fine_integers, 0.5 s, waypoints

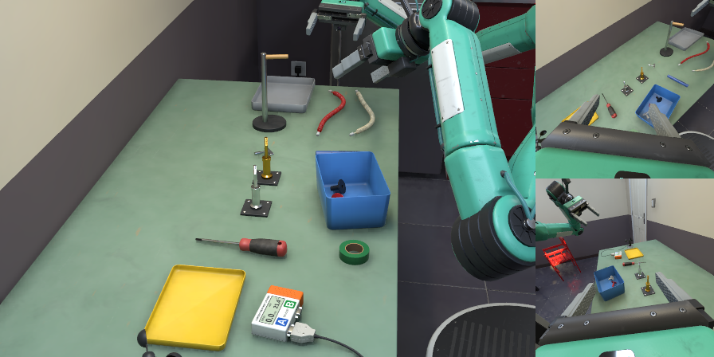R 633 -137 313, -4 96 -26, 100 5 4, 110. L 459 304 387, 73 -25 -64, -54 -78 -31, 90. Camera 209 1399 822, 32 -80 -51, -93 -36 -2
63329,-13701,31271,-13405,-14569,-10736,11000,45861,30449,38690,-26171,10231,-13130,9000

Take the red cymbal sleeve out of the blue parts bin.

63424,-13768,31236,-13396,-14568,-10742,11000,48680,23800,30146,-24457,16184,-6763,6300
